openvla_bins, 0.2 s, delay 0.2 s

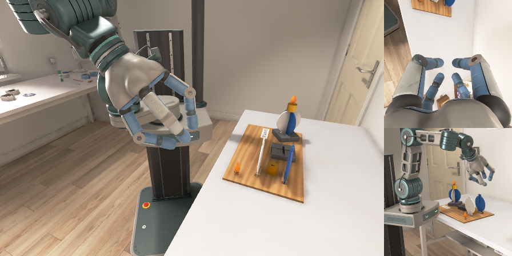R -23 7 378, 63 72 29, 23 18 -95, 34, tips 0 -27 158, 26 0 157, 0 26 157, -26 0 157. Base. Camera 503, -1 -88 -47

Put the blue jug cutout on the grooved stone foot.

155 134 135 124 102 116 55 128 128 128 128 128 128 128 128 128 128 128 128 128 128 128
